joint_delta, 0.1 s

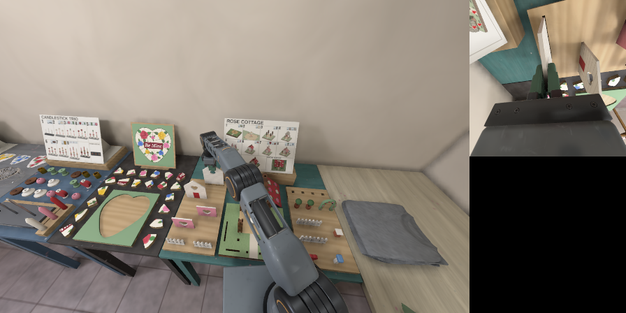R joints -24 66 39 0 75 123, 636 262 149, 0 0 -100, -99 15 0, 6. Torso joints 550. Base. Camera 24 163 766, 75 -3 -66, -4 -100 0

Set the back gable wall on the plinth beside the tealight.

R502481532500487498494 B500500500
